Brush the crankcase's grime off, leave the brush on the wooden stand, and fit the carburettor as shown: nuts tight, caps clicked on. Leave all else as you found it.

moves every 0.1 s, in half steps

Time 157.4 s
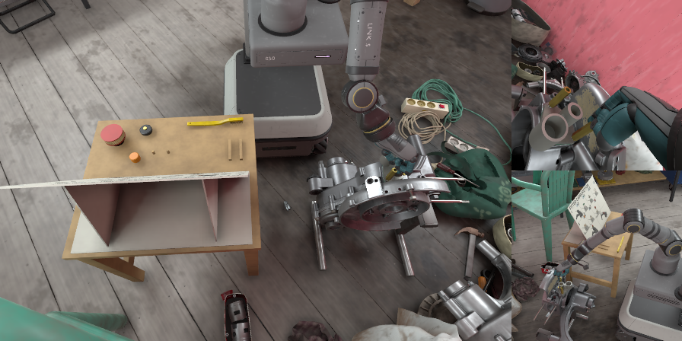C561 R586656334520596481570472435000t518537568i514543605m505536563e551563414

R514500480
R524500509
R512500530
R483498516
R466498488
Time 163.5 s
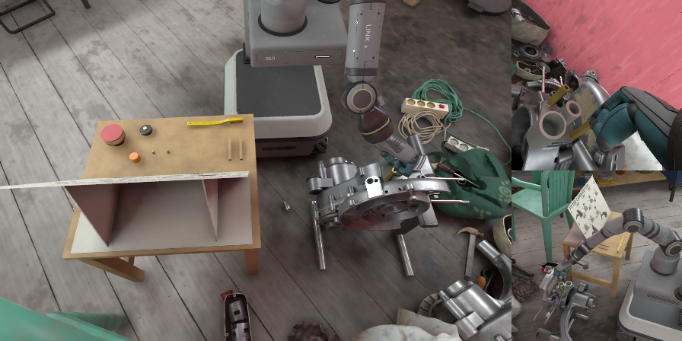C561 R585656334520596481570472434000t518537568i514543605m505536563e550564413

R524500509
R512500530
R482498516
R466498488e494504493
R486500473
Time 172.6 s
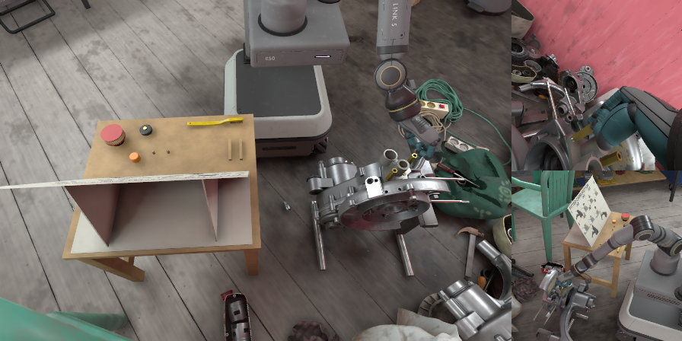C561 R600656344517596478558472423000t518537568i514542605m505536563e562561426

R511500477
R526500506
R518498528
R486498520
R464498492
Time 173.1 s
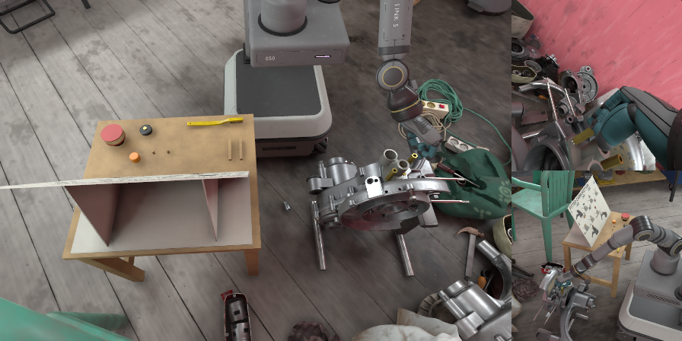C561 R602656344516596478558472423000t518537568i514540605m505536563e562561426

R483500476
R509500476
R524500505
R518498528e516498523
R487498518e504492515
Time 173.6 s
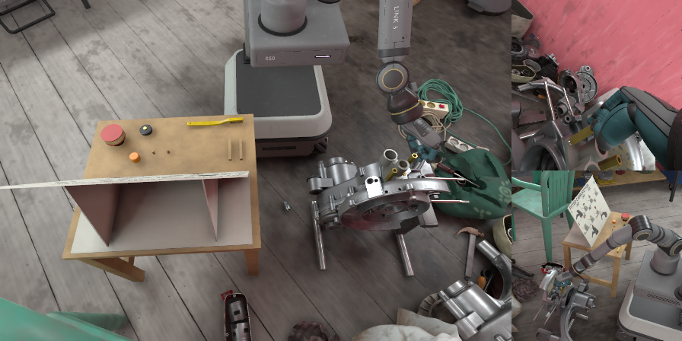C561 R601656343516596478558472423000t518537568i514540605m505536563e562562425

R466498493e491496496
R483500476e491506482
R509500476e500512487
R524500505e511506505
R518498528e512496521
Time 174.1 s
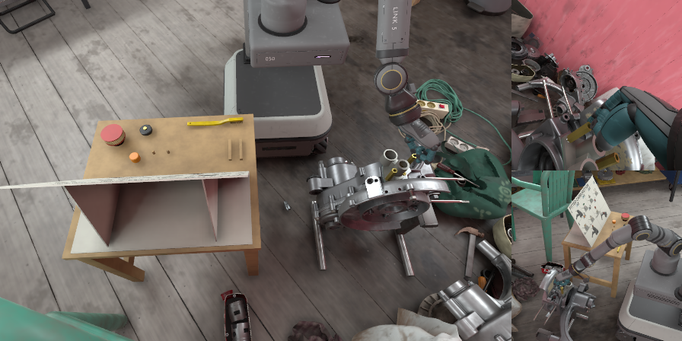C561 R601656342516596478558472423000t518537568i514540605m505536563e562562424

R487498518e501490512
R464498492e488494492
R483500476
R509500476
R526500506
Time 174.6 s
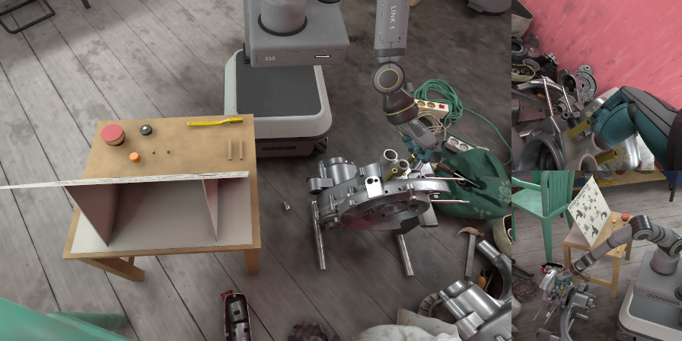C561 R599656342516596478558472423000t518537568i514541605m505536563e562562424

R518500528
R485500517
R463498494
R483498476
R511500477
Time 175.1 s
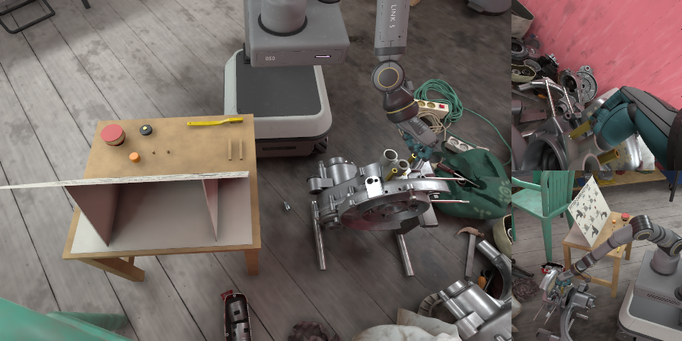C561 R599656343517596478558472423000t518537568i514543605m505536563e561561425

R526500506
R518500528
R485498517e504492515
R464498492
R483500476
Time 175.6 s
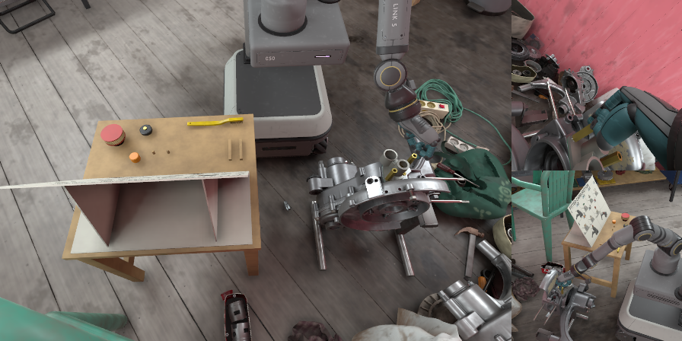C561 R600656344517596478558472423000t518537568i514542605m505536563e562561426

R511500477
R524500505
R518498528
R484498519
R463498494
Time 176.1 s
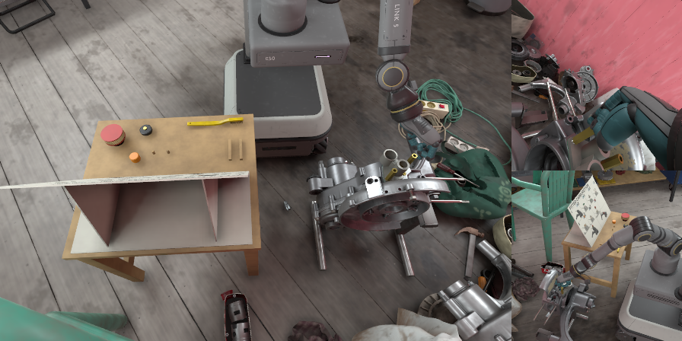C561 R601656345516596478558472423000t518537568i514540605m505536563e563562426

R483500476
R511500472
R526500482
R522498491
hold
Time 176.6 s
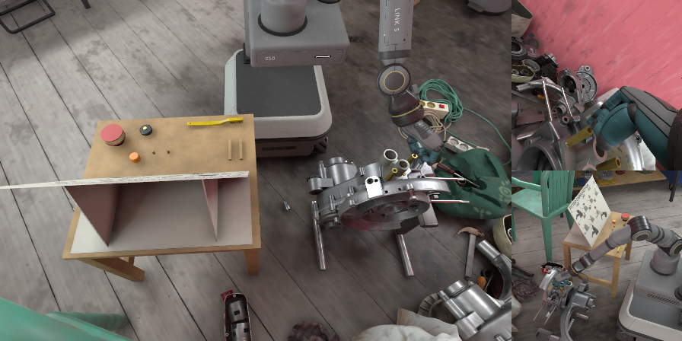C561 R602656341516596478558472423000t518537568i514540605m505536563e562563423

hold
hold
hold
R499500521
R494500537
R475498524e501488516
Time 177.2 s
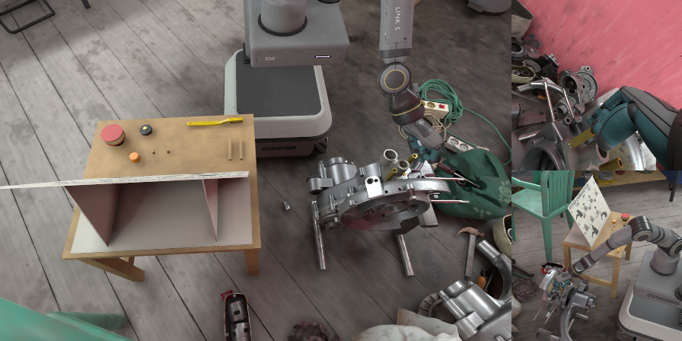C561 R602656343517596478558472423000t518537568i514540605m505536563e563562425

R459498494e491494496
R482498478e493506486
R509500476e502512487
R526500506e510506507
R518500528e512496521
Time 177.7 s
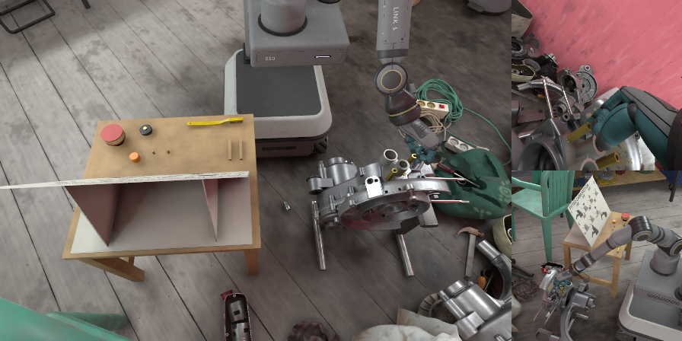C561 R600656342516596478558472423000t518537568i514540605m505536563e562563425

R487500518e501492512
R464498492e488494492
R481498475e491504482
R509500476
R526498506
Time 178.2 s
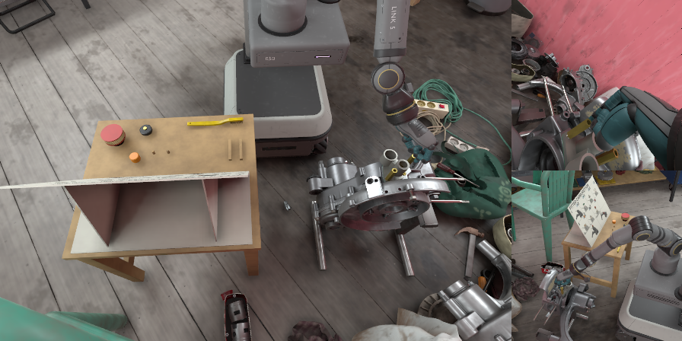C561 R599656342516596478558472423000t518537568i514541605m505536563e562562424

R518498528
R487498518
R463500494
R481500475
R509500476
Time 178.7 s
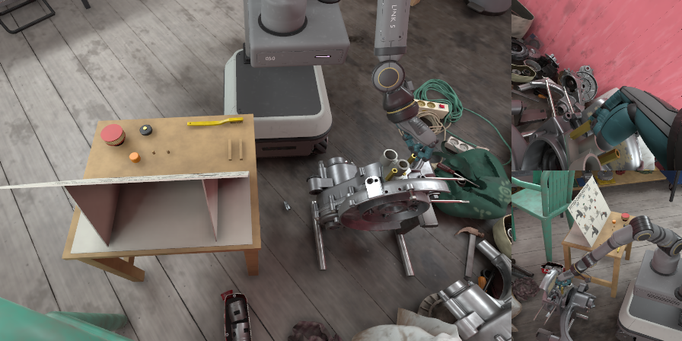C561 R599656343517596478558472423000t518537568i514543605m505536563e562562425

R527500504
R518498528
R486498520e504492515
R463498494e491496496
R483500476e494506484
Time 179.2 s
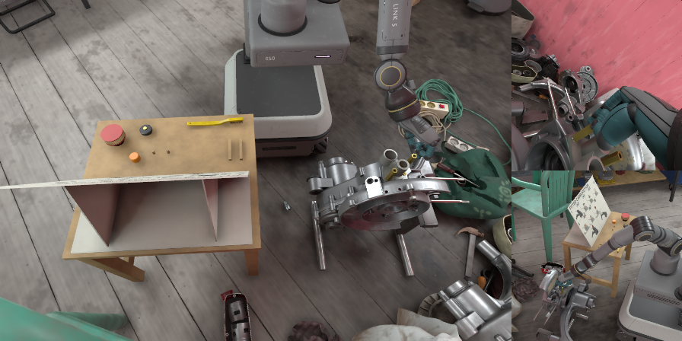C561 R600656345517596478558472424000t518537568i514542605m505536563e563562426

R509500476e501512485
R527500504e511506505
R516500527e512496521
R487500518e501492512
R463498494e488494492
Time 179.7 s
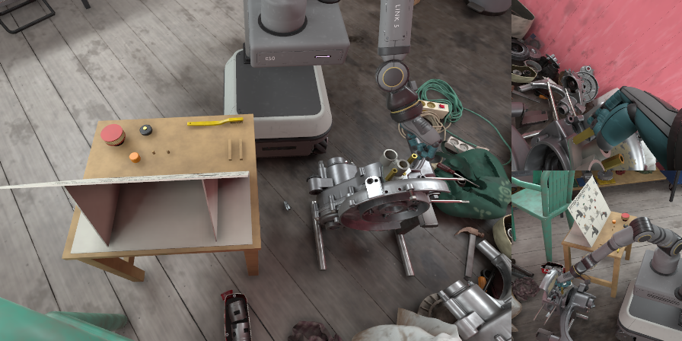C561 R602656344516596478558472423000t518537568i514540605m505536563e563562426

R483498476e491504482
R511498477e500512487
R527498504e510506507
R516500527
R485500517
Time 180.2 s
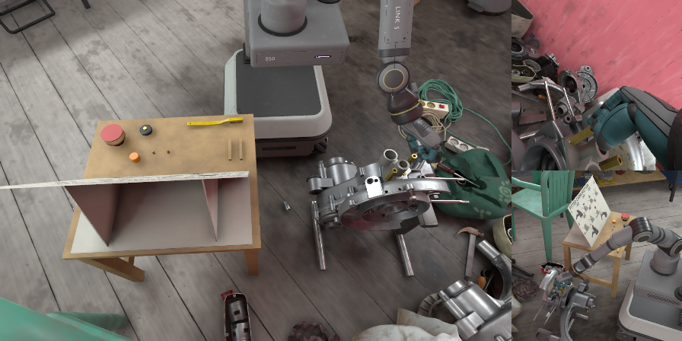C561 R602656344516596478558472423000t518537568i514540605m505536563e563563426

R463500494
R483498476
R511500477
R527498504
R518500528
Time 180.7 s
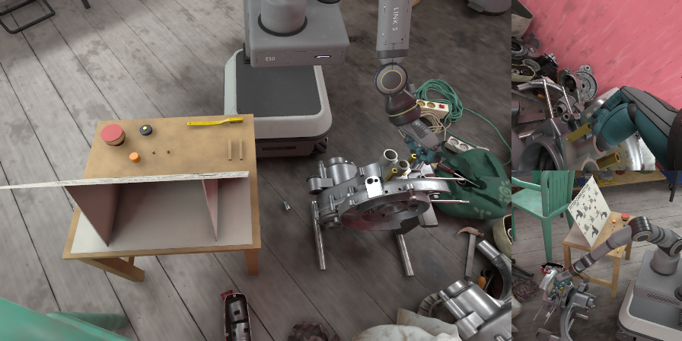C561 R601656342516596478558472423000t518537568i514540605m505536563e563563425

R486498520
R463498494
R481498475
R509500476e503512488
R527500504e514508509
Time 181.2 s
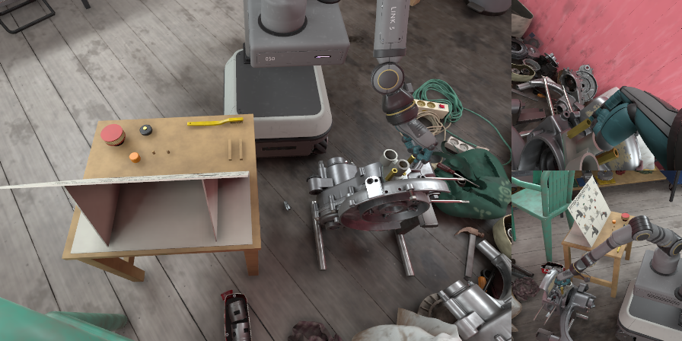C561 R599656342516596478558472423000t518537568i514541605m505536563e562562424

R518500528e516498523
R485500517e503492512
R463498494e490494493
R483498476e491504482
R511500477e500510487
